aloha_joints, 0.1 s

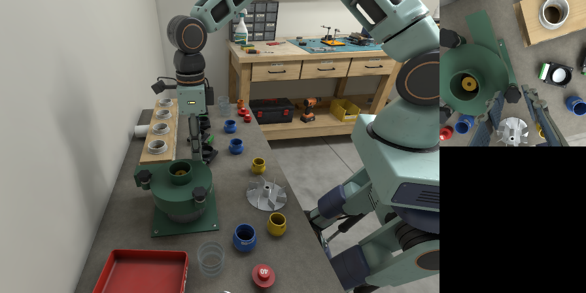R joints 32 46 56 100 -44 59 -156, 531 67 148, 0 1 -100, 28 -96 -1, 40. Torso joints 376. Base. Camera 356 551 505, 18 -80 -57, -98 -21 -2
[0.558, 0.809, 0.982, 1.737, -0.767, 1.029, -2.727, 0.29, 0.376, 0.000, 0.000, 0.000]

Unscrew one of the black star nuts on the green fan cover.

[0.543, 0.795, 0.955, 1.738, -0.746, 1.019, -2.627, 0.29, 0.376, 0.000, 0.000, 0.000]
